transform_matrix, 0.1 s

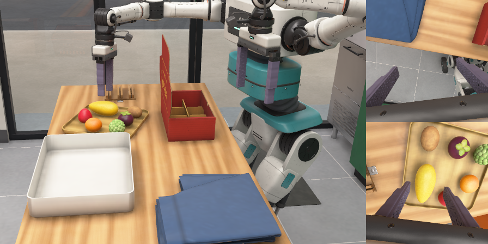R 601 -179 100, 7 10 -99, 60 79 12, 73. L 339 365 249, 0 0 -100, 0 -100 0, 128. Base. Camera 1058 1345 691, -41 -81 -41, -90 44 3
right matrix: -0.794 0.603 0.070 0.601 0.607 0.789 0.096 -0.179 0.002 0.119 -0.993 0.100; gripper: 0.073
left matrix: 1.000 0.001 0.001 0.339 0.001 -1.000 0.001 0.365 0.001 -0.001 -1.000 0.249; gripper: 0.128
base: 0.000 0.000 0.000

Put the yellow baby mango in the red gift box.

right matrix: -0.793 0.604 0.073 0.602 0.609 0.788 0.096 -0.178 0.001 0.120 -0.993 0.089
left matrix: 1.000 0.001 0.000 0.339 0.001 -1.000 0.000 0.365 0.000 0.000 -1.000 0.249
